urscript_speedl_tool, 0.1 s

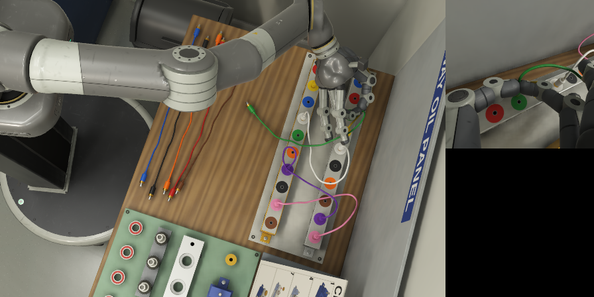R 340 1332 403, 52 55 -65, -71 -14 -69, 0, tips 0 -12 159, 30 95 176, 0 7 161, -30 95 177. Base. Camera 1408, 0 97 23, 100 0 0

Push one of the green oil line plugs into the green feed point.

speedl(in_tool([-0.014, 0.000, 0.001, 0.00, 0.00, 0.00]), a=5)
rq_move(255)
set_thumb([0.000, 0.000, 0.000])
set_index([0.000, 0.000, 0.000])
set_middle([0.000, -0.010, -0.006])
set_ring([0.000, 0.000, 0.000])
set_base([0.000, 0.000, 0.00])
